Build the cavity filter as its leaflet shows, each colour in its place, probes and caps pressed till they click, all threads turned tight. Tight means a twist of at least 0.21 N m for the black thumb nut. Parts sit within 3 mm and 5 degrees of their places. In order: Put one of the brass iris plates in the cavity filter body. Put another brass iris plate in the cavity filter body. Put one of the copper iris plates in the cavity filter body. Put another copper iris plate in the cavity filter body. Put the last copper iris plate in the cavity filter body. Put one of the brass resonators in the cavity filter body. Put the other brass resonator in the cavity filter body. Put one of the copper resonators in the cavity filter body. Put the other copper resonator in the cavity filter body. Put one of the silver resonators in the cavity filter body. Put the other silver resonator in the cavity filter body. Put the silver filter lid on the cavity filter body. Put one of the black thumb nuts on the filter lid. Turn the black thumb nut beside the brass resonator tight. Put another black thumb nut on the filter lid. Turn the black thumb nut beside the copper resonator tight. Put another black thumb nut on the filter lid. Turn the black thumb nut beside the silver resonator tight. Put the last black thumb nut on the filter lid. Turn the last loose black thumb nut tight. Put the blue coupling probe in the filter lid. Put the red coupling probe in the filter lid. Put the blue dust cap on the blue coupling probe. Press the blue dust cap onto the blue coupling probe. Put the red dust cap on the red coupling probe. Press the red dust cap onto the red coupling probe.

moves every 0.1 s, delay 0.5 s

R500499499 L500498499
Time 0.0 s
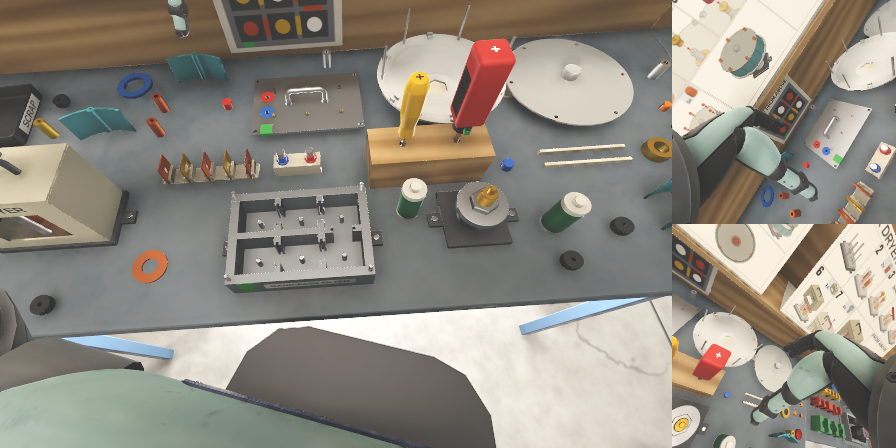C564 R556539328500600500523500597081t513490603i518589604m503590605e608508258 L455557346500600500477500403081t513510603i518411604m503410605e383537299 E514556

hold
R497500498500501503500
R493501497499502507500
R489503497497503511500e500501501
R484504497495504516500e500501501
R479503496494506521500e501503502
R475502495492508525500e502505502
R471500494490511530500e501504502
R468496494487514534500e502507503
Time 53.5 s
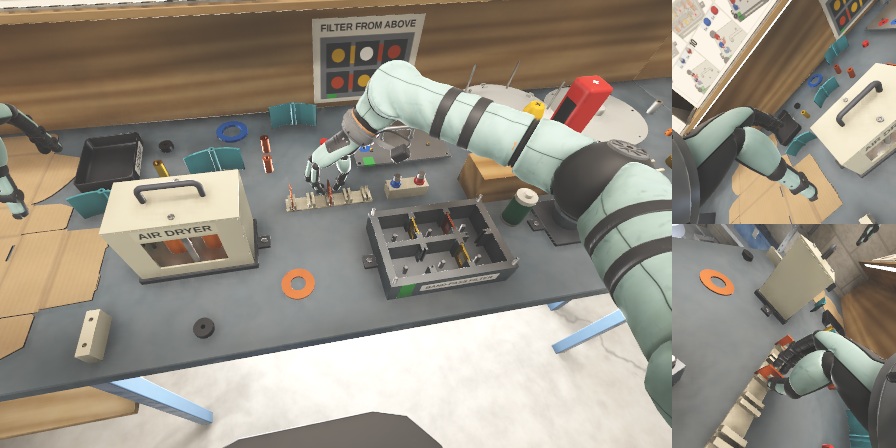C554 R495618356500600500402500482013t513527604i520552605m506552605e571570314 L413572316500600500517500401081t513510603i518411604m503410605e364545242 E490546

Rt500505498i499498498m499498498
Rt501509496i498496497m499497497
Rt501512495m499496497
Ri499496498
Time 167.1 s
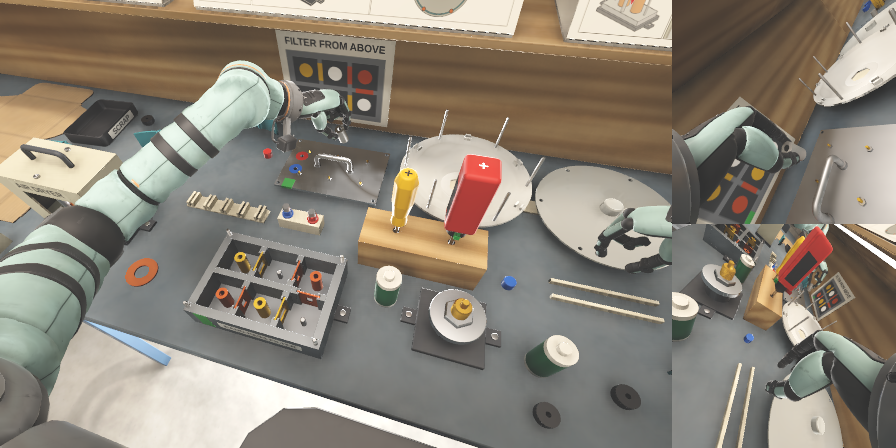C553 R584602307500600500428500569013t512522605i513557606m506536562e627552224 L491601376530593520422536450005t513472604i513447605m506462553e410588309 E517546

L490489467497516508500
L492490467497516509500
L494492468498516509500
L495493468499516509500
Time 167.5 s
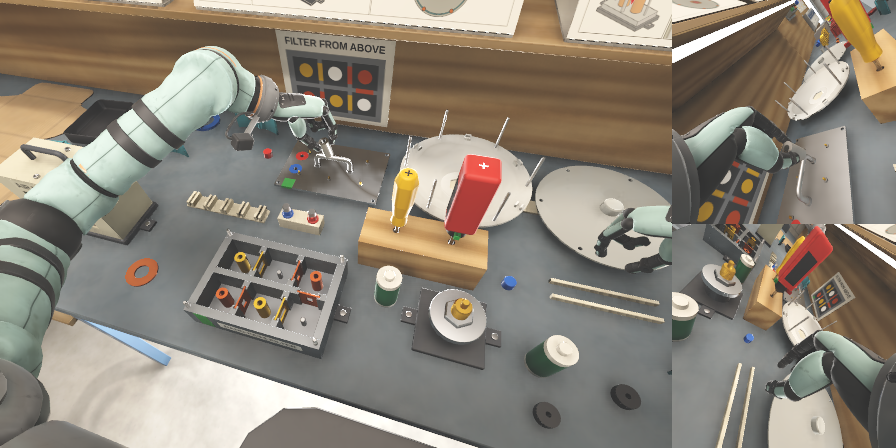C553 R584602307500600500428500569013t512522605i513557606m506536562e627552224 L485597362526596508408527471005t513472604i513447605m506462553e400582307 E517546

L496493468500516509500
L497495468500516509500t502489497
L498496468500516509500
L500497467501516508500
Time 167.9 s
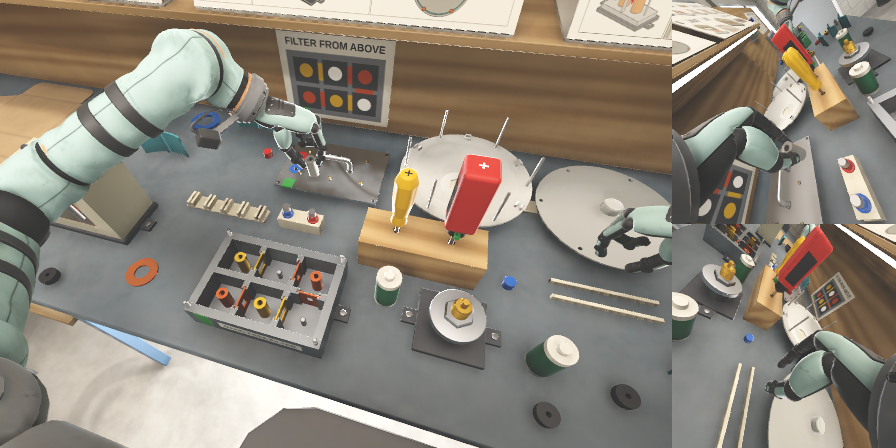C553 R584602307500600500428500569013t512522605i513557606m506536562e627552224 L481593347514599501401514494005t513472604i513447605m506462553e395575306 E517546

L500498468501516508500
L501500469501517507500
L502502469502517506500
L502504469502517504500
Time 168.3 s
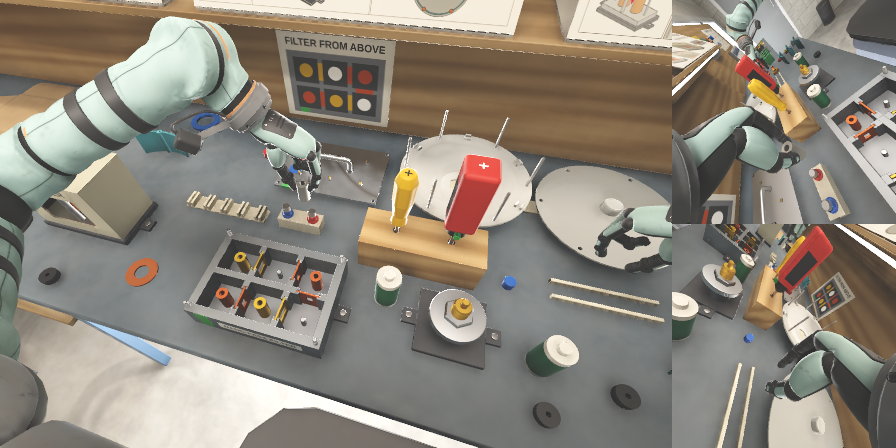C553 R584602307500600500428500569013t512522605i513557606m506536562e627552224 L479592333500600500402501518005t513472605i513447605m506462553e394569307 E517546

L502506470501518503500e510507505
L502507472500518501500e511511504
L501510474499518500500
L499513476498517499500
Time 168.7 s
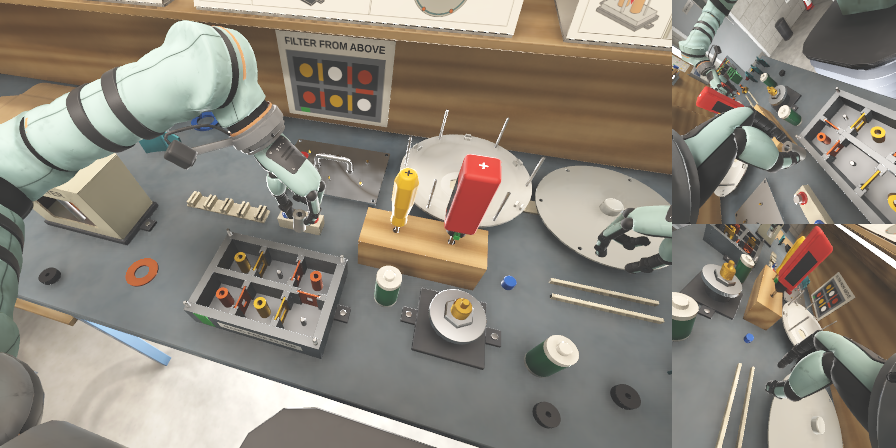C553 R584602307500600500428500569013t512522605i513557606m506536562e627552224 L479592319490599504410489542004t513472605i513447605m506462553e395565310 E517546

L498514479496517497500
L496516483494516495500
L494517486493515495500
L494518490494511496500
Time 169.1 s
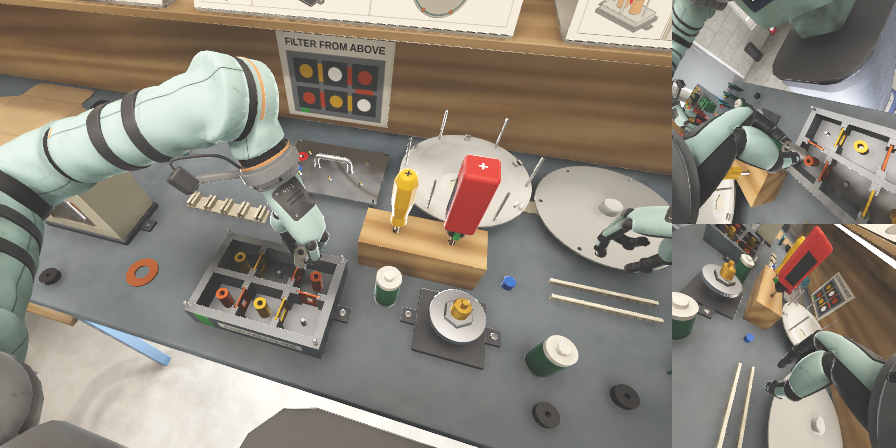C553 R584602307500600500428500569013t512522605i513557606m506536562e627553224 L480596306488599509425485565004t513472605i513447605m506462553e399567312 E517546

L496519493496507498500
L498517496498504499500
L499512499
L499505499
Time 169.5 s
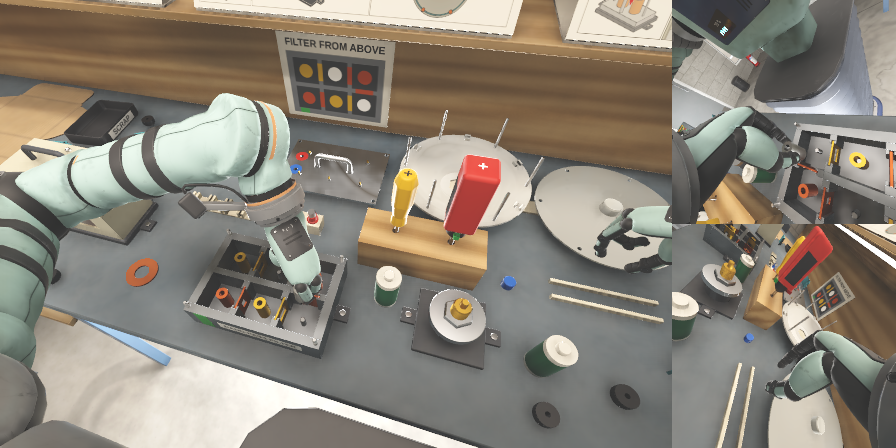C553 R584602307500600500428500569013t512522605i513557606m506536562e627553224 L479603298495600504444494582004t513472605i513447605m506462553e400575310 E517546

L499501499
hold
hold
hold
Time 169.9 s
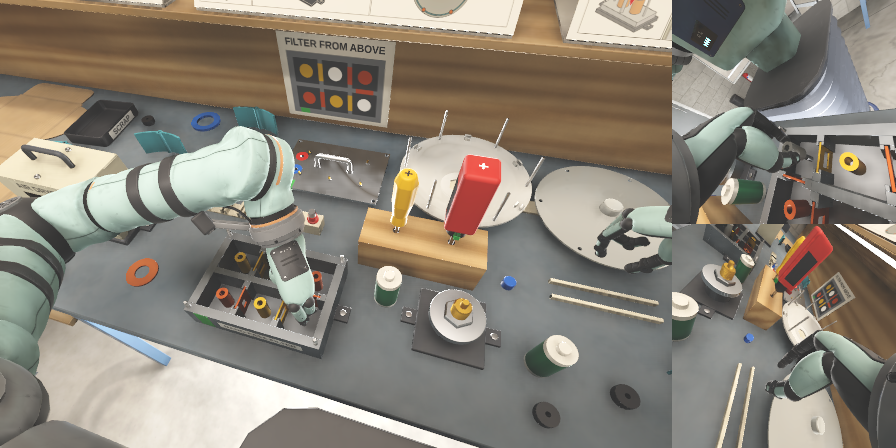C553 R584602307500600500428500569013t512522605i513557606m506536562e627553224 L478612295499600499452500588004t513472605i513447605m506462553e400582307 E517546

hold
L500498500
hold
L500498500
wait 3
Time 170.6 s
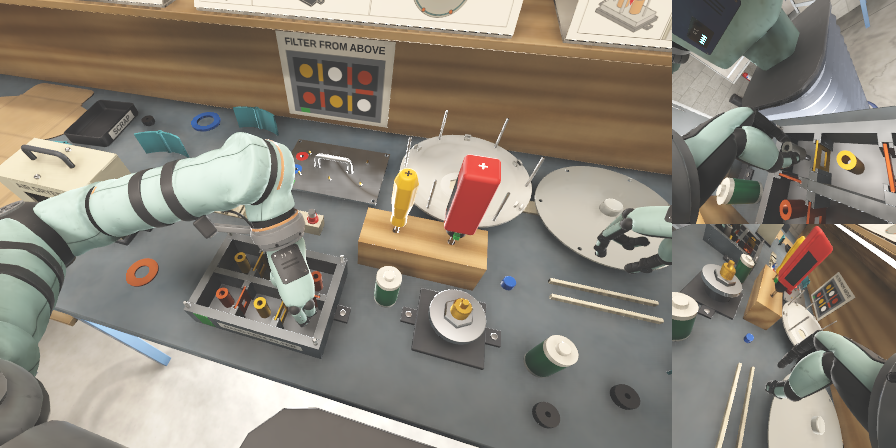C553 R584602307500600500428500569013t512522605i513557606m506536562e627553224 L478613295499600499452500588004t513472605i513447605m506462553e400583306 E517546

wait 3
L499500499
L499502499499500498500e500508496
L499504499498500498500
L499504499
L499504499
L499504499
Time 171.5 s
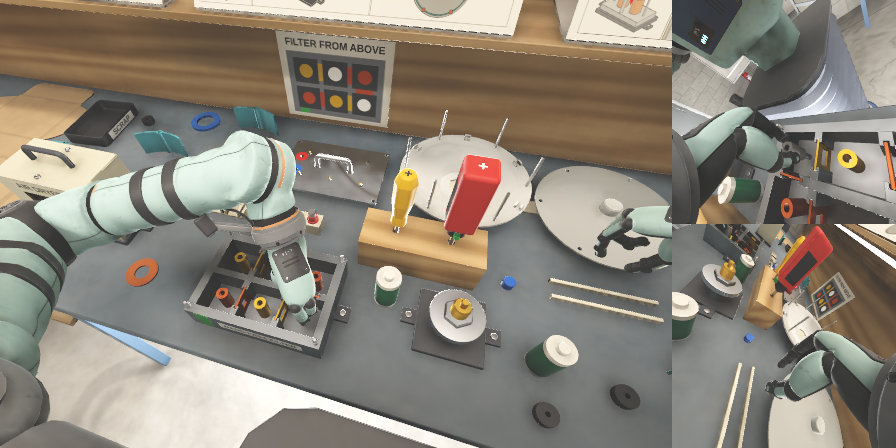C553 R584602307500600500428500569013t512522605i513557606m506536562e627553224 L478613295499600499452500588004t513472605i513447605m506462553e400583306 E517546

L500504499
L500504499
L499503499
L499503499
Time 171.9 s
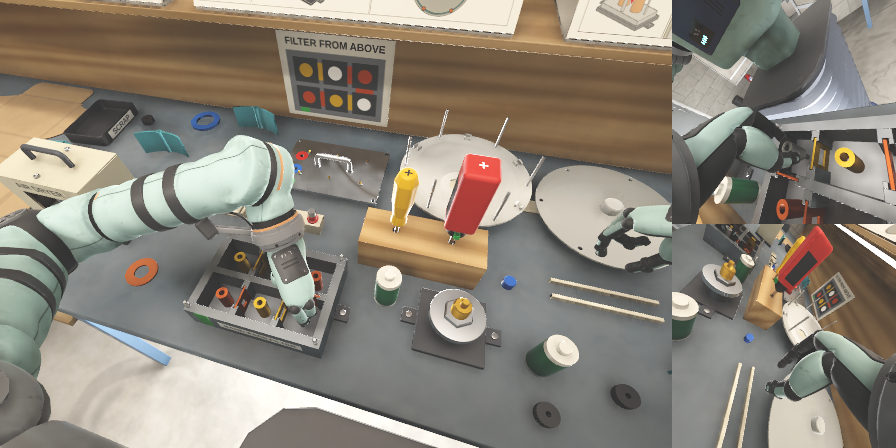C553 R584602307500600500428500569013t512522605i513557606m506536562e627552224 L478614295500600497452502588004t513472605i513447605m506462553e399585305 E517546

L499504499
L499504499
L500502499
Lt503489496
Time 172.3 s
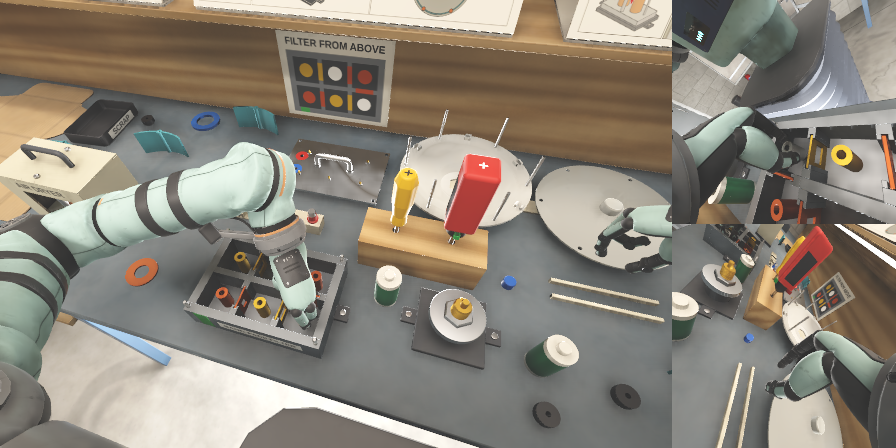C553 R584602307500600500428500569013t512522605i513557606m506536562e627552224 L478617295500600497452502588004t513472605i513447605m506462553e399587304 E517546

hold
hold
L499499499
hold
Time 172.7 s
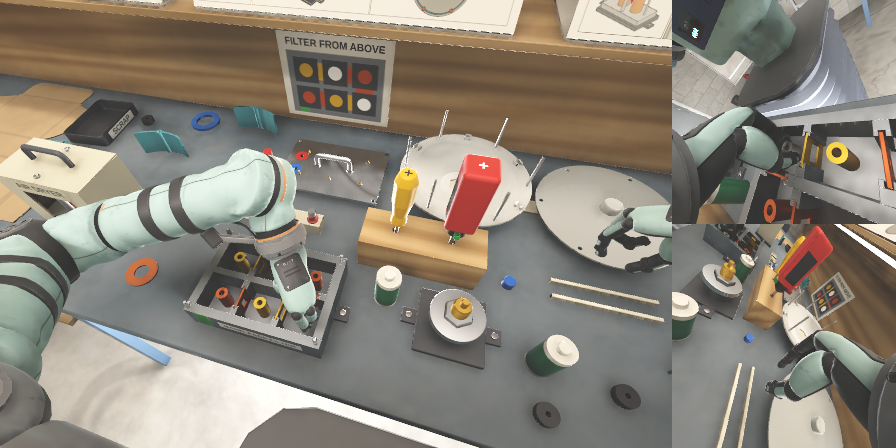C553 R584602307500600500428500569013t512522605i513557606m506536562e627552224 L478619295500600497452502588004t513472605i513447605m506462553e399588303 E517546

hold
hold
L499499499
hold
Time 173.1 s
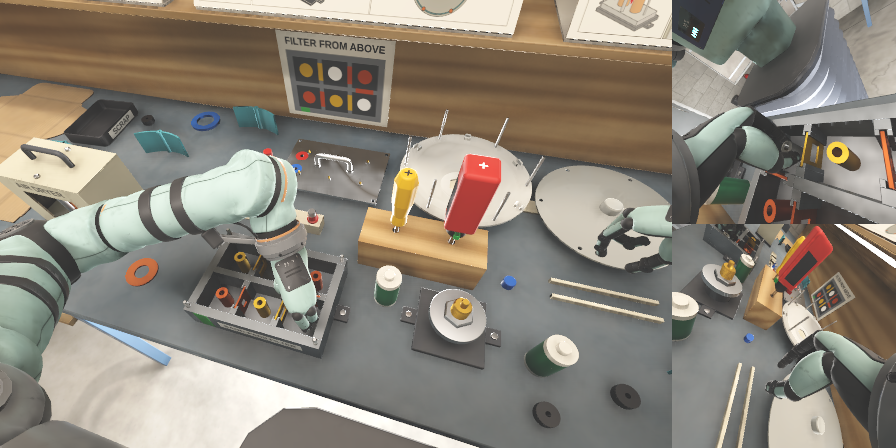C553 R584602307500600500428500569013t512522605i513557606m506536562e627552224 L478619295500600497452502588004t514472604i513447605m506462553e399588303 E517546

hold
Lt501489497
Lt501493498i501507498
Lt500498499i500502499
L499500500t500501500i500499500
Lt500501500i500499500
Lt500502500i500498500
Lt500502500i500498500
Lt500503500i500496500
Lt500504500i500498500m500500501
Lm500501505
hold
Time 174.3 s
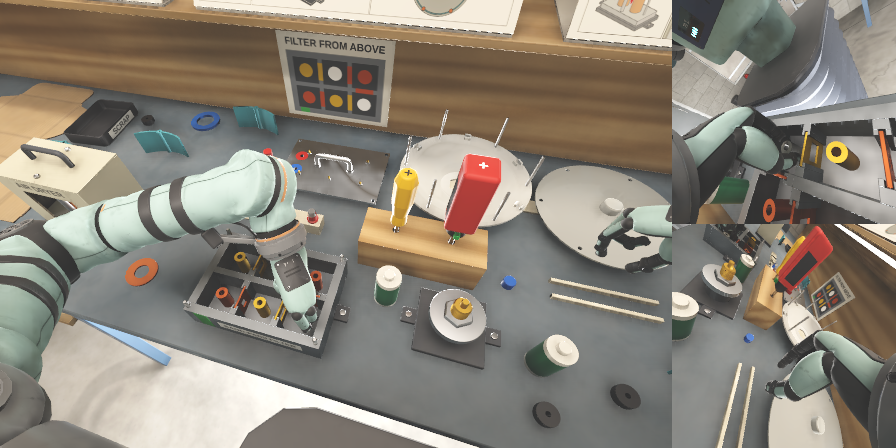C553 R584602307500600500428500569013t512522605i513557606m506536562e627552224 L478619295500600498452502588007t514473604i513446605m506462553e399588303 E517546

Lt500502500m500500505
Lt499502500m500501504
L499496499
L499489499m500500501
L499483499m500500501
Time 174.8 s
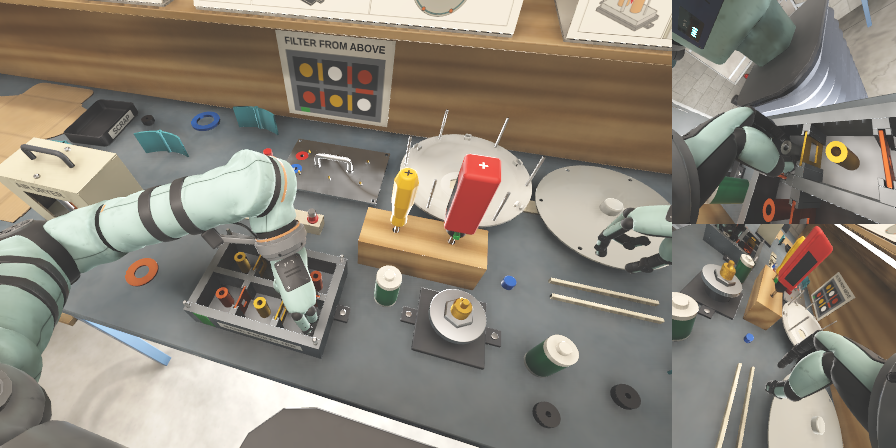C553 R584602307500600500428500569013t512522605i513557606m506536562e627552224 L478619295500600498452502588012t514477604i513442605m506463555e399588303 E517546

L500483499m500500501
L500488499m500500502
L499493499
hold
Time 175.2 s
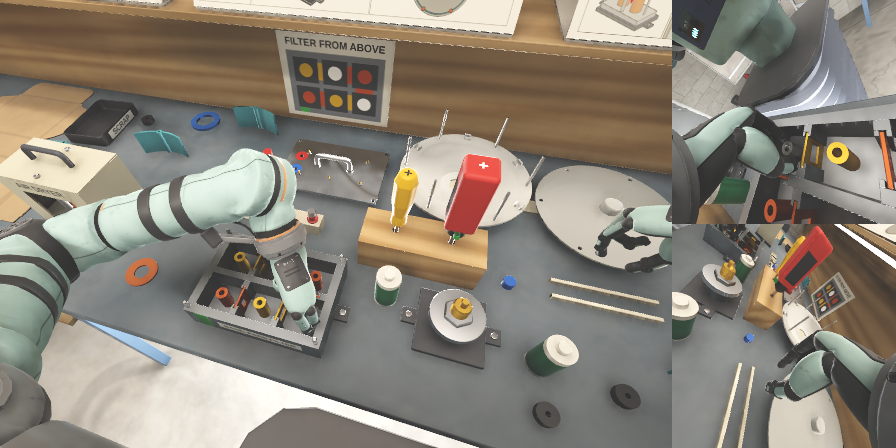C553 R584602307500600500428500569013t512522605i513557606m506536562e627552224 L478618295500600498452502588013t513479604i513442605m506464560e399588303 E517546

Lt500499500
Lm500500501
E497500
E480500
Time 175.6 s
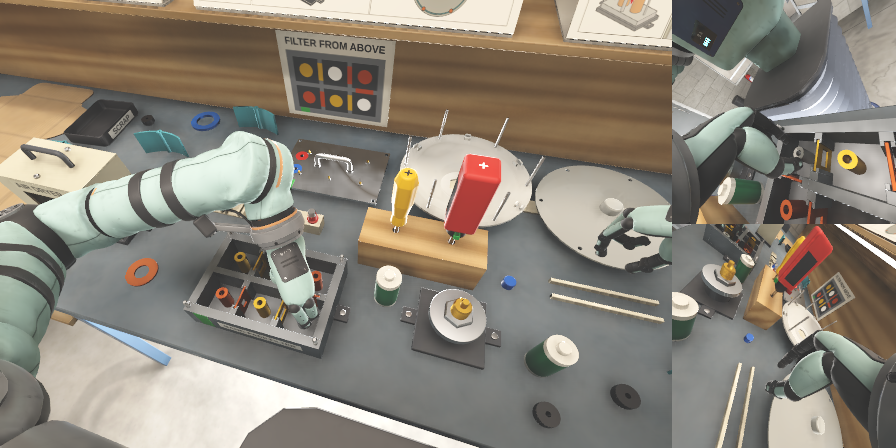C553 R584602307500600500428500569013t512522605i513557606m506536562e627552224 L478612295500600498452502588013t513479604i513442605m506464561e399584306 E517546

E454500
E432500
E429500
E448500
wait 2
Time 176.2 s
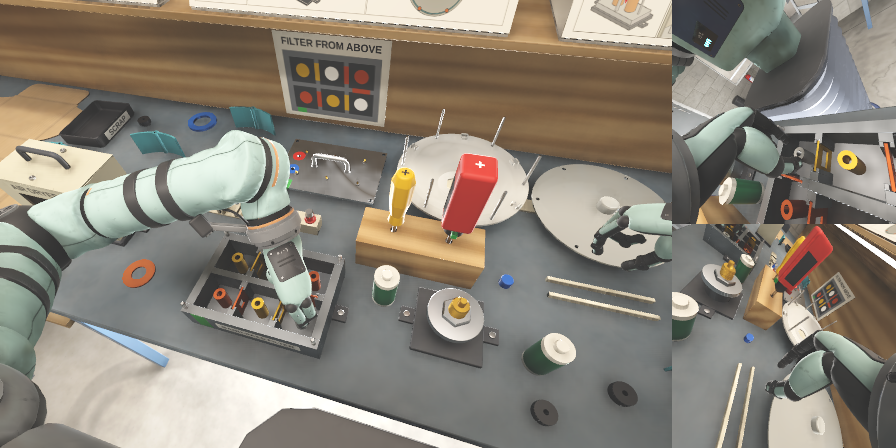C554 R583602309500600500426500568013t512522605i513557606m506536562e627552227 L476612295500600498450502587013t513478604i513442605m506464562e398583304 E515546

hold
hold
hold
hold
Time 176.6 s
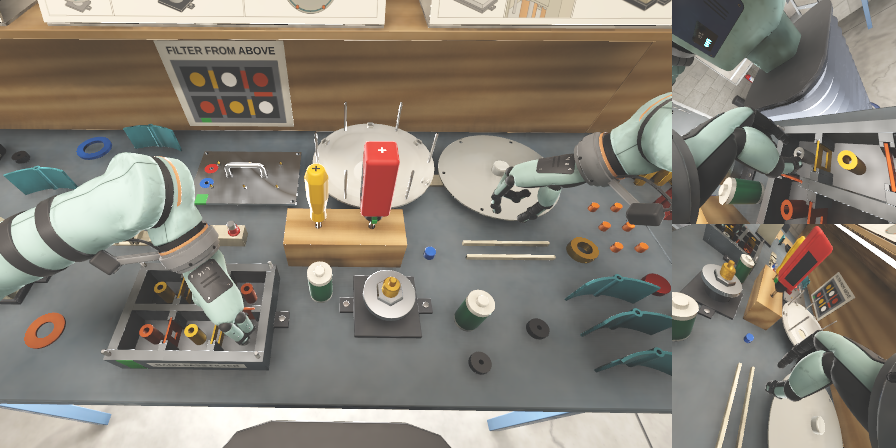C554 R558602330500600500411500545013t512522605i513557606m506536562e623552263 L459612287501600498428502570013t513478604i513442605m506464562e381583274 E499546

R510500508499505497500t500499500i499501500 L490494506501494500500
R520501517497511494500t500496500i499504500 L481490513501487500500
R526501522497515495500 L476488516500484500500
R531501525498517497500 L474486518500483500500
R534501526500518499500i500501500 L474486518500483500500
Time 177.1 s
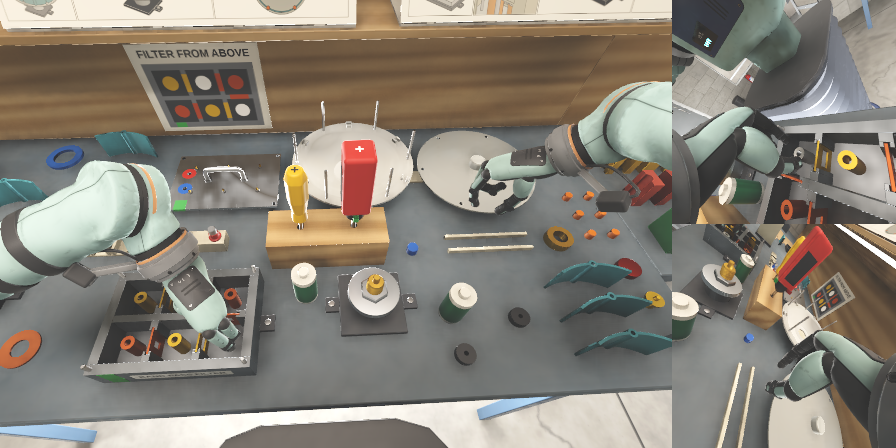C554 R554602332500600500409500541013t512522605i513557606m506536562e622553268 L457612286501600498426502567013t513478604i513442605m506464562e380583270 E497546

R535501526502518501500 L475486518501483500500e488489484
R536501525504518502500 L475486517501483501500
R535500524505518503500 L475487517500483501500
R535501524505517503500 L474487518500483500500
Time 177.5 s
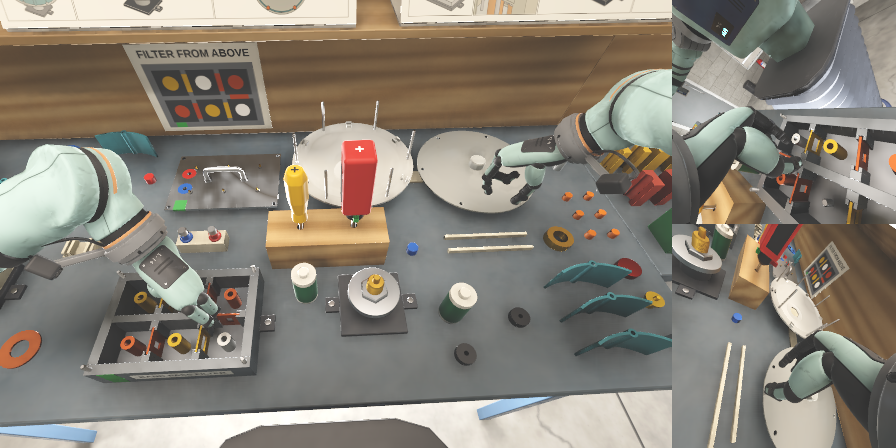C554 R564603340506600495418507557017t512518605i512560606m506536562e621552269 L449608292501600498414502551013t513478604i513442605m506464562e375579265 E497546

R535502525506517503500 L474486518501482500500
R535504525506518502500 L474486518501483501500
R534506524506518502500 L474487518500483501500
R534508525504518501500 L475487518500482501500
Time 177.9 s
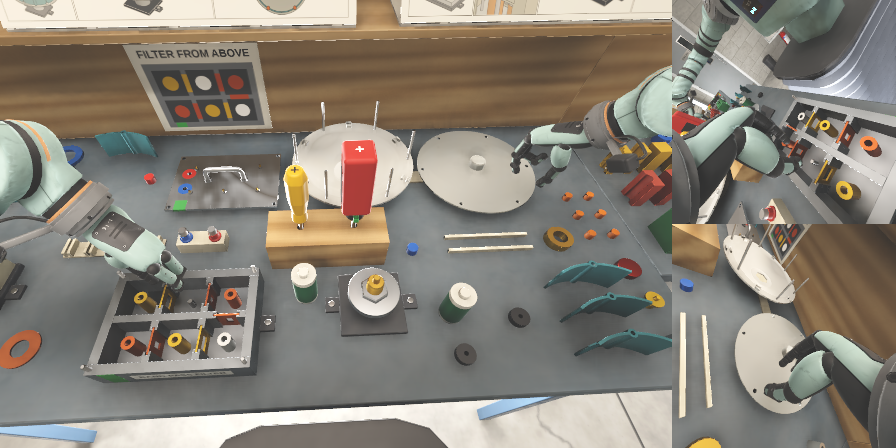C554 R579604352502600497436504577018t512518605i512561606m506536562e621553269 L438602300501600499404501527013t513478604i513442605m506464562e368573257 E497546

R533510526502518500500 L475486517501483501500
R530513525499517499500 L474486517501483500500
R527514523496516498500 L474487518500483500500
R519512517496513498500 L475487518500483501500
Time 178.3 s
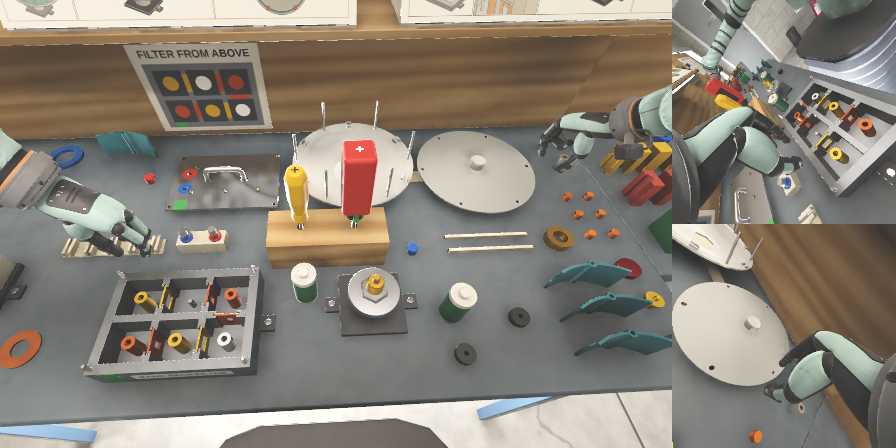C554 R595606364498600504459495591018t512518605i512561606m506536562e621555270 L426597309501600500400501500013t513478604i513442605m506464562e365566252 E497546

R511508511497509498500 L476486517500483501500
R506503504498504499500 L481489512501487500500
L487492507501491500500
L494495502
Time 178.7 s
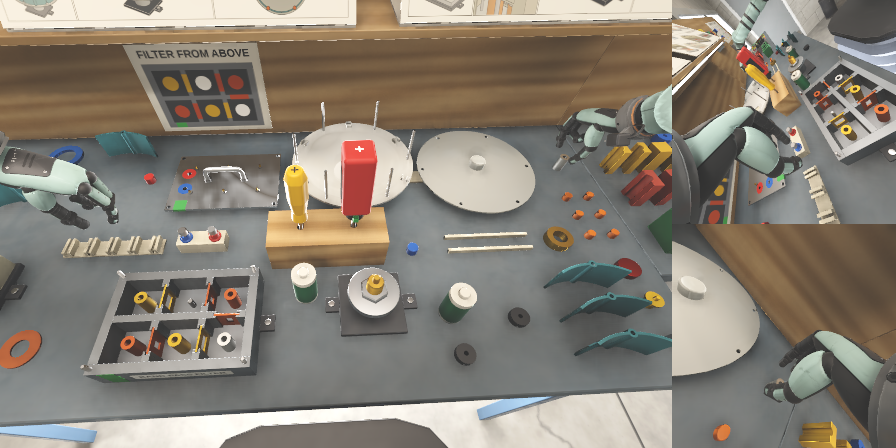C554 R609612375498600504484495599018t512518605i512561606m506536562e617560276 L415591318501600500404501473013t513478604i513442605m506464562e363561248 E497546

L499498500
hold
L500499499
hold
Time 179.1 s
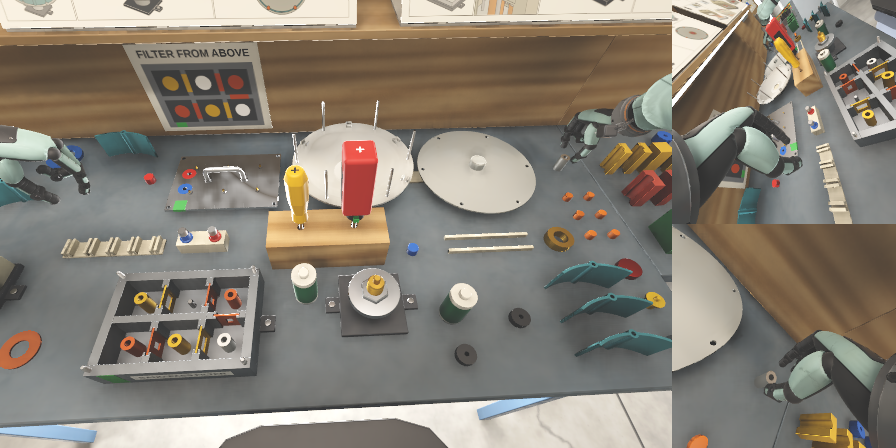C554 R614616379499600499495501600018t512518605i512561606m506536562e611563283 L405587324501600500412501452013t513478604i513442605m506464562e362556247 E497546

hold
hold
hold
R500505499
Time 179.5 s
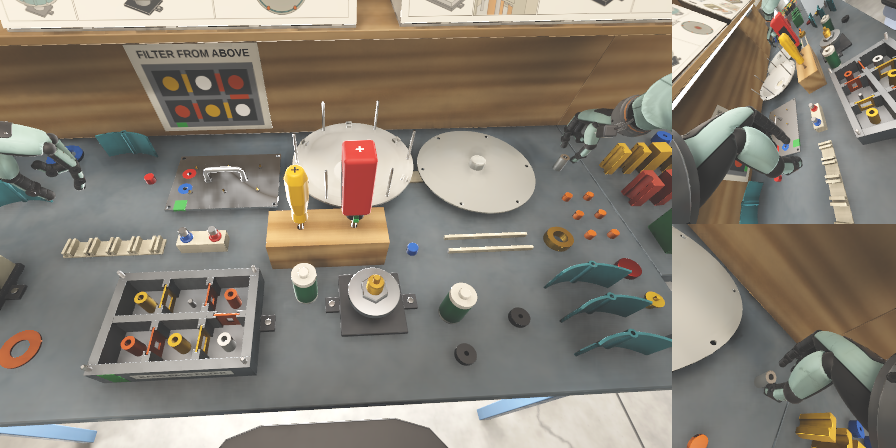C554 R614616379500600500495500600018t512518605i512561606m506536562e611563283 L404586325500600500413500450013t513478604i513442605m506464562e362556247 E497546

R500510499
R500510499500501499500
R501508498
hold
R500500498
Rt500504500i500496500
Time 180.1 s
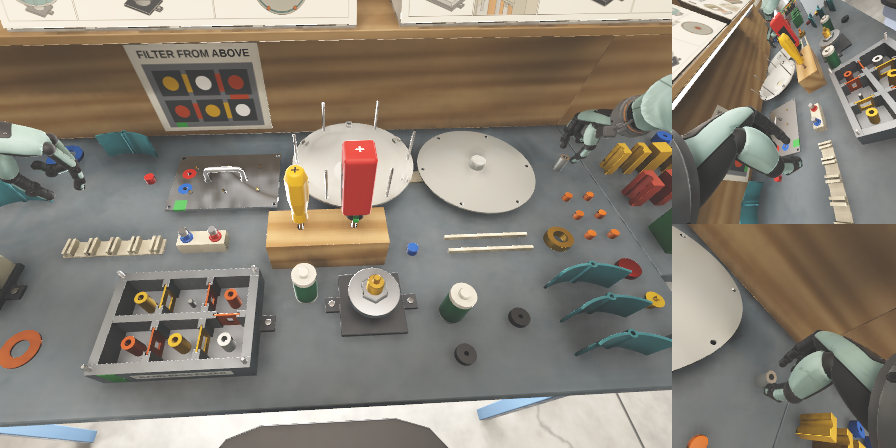C554 R614617379500600500495500600018t512518605i512561606m506536562e611563284 L404586325500600500413500451013t513478604i513442605m506464562e362556247 E497546

Rt500506500i500494500
Rt500506500i500494500
Rt500506500i500494500
Rt500505500i500494500
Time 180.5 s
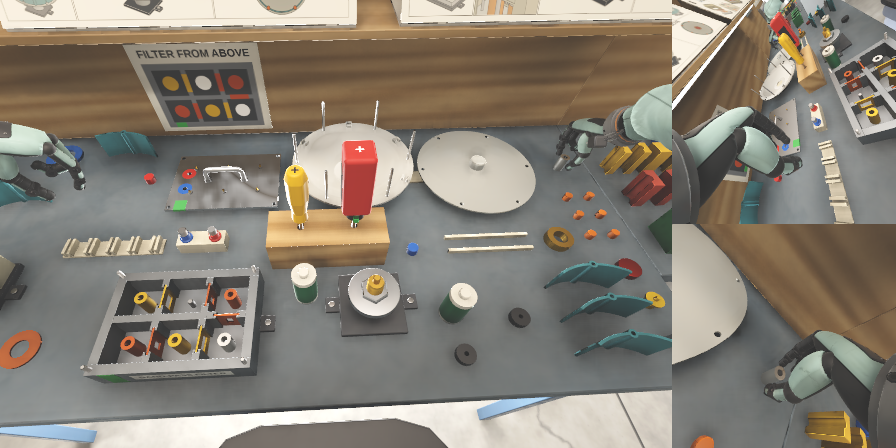C554 R614621379501600500495500600018t512518605i512561606m506536562e610565284 L404586325500600500413500451013t513478604i513442605m506464562e362556247 E497546

Rt500505500i501494500
Rt500501499i500497499
Rt501505498i501494498m500500499
Rt501508497i501492497m500500497
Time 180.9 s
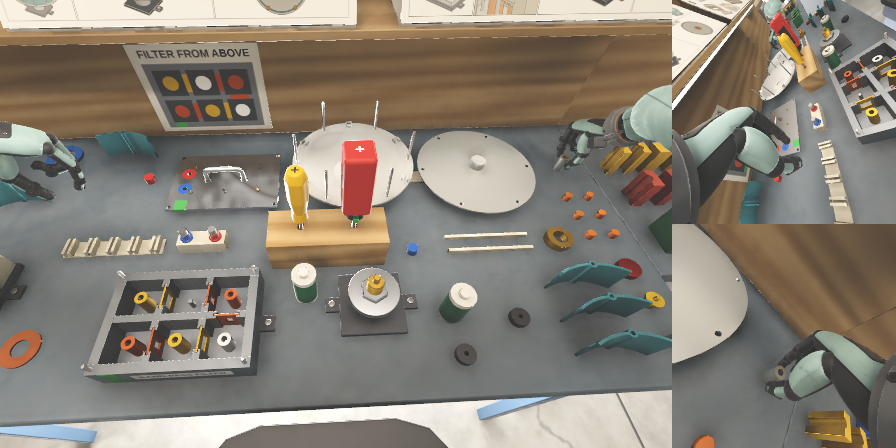C554 R614621379501600500496500600011t512522605i512556606m506536562e610565284 L404586325500600500413500451013t513478604i513442605m506464562e362556247 E497546

Ri501493498
Rt501508498m500500497
Rm500500497
hold
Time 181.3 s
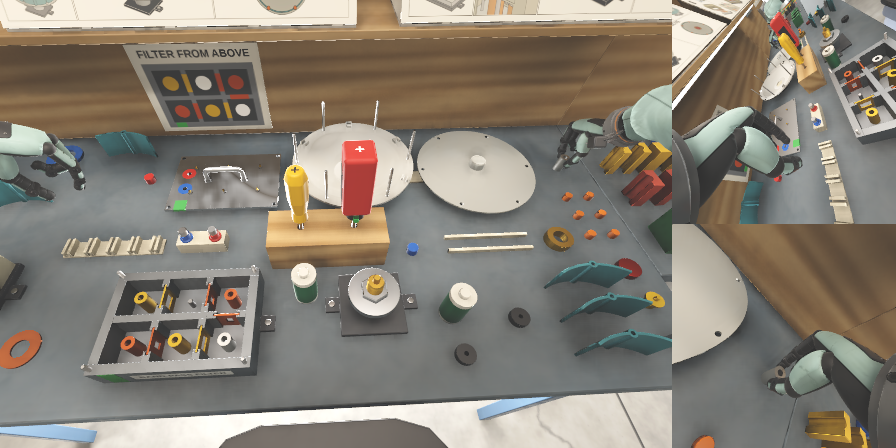C554 R614621379501600500495500600006t512525605i513552606m506536562e610565284 L404586325500600500413500451013t513478604i513442605m506464562e362556247 E497546

hold
Rm500500497
R497493497501499500500t501510498i502490497
R493485493t501511497i502489496
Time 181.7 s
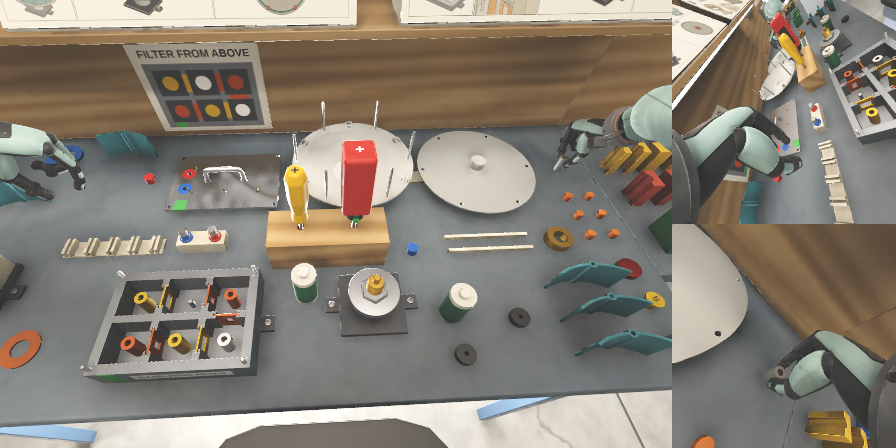C554 R614621379501600500495500600005t513526604i513551605m506536560e610565284 L404586325500600500413500451013t513478604i513442605m506464562e362556247 E497546

R486476486501498500500m500500498
R477470477501496501500m500501498e518476480
R471467472501496501500
R469465470501495501500t502511497
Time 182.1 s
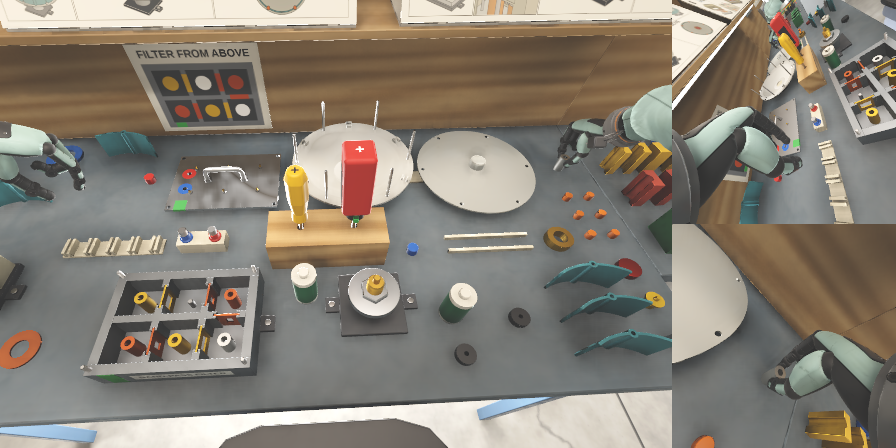C554 R614621379501600500495500600005t513526604i513551605m506537556e610565284 L404586325500600500413500451013t513478604i513442605m506464562e362556247 E497546

R467465471500495501500
R466466472500495501500
R465466472500494501500
R465466472500494500500
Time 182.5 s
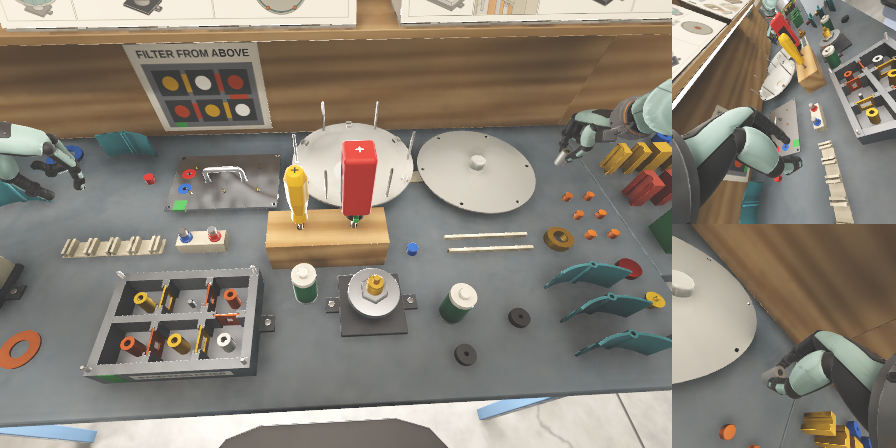C554 R606610372501600502491498600005t512526604i513551605m506537554e617558277 L404586325500600500413500451013t513478604i513442605m506464562e362556247 E497546

R464467472500495500500
R462469473499495501500
R461470474499494501500
R460471474499494501500
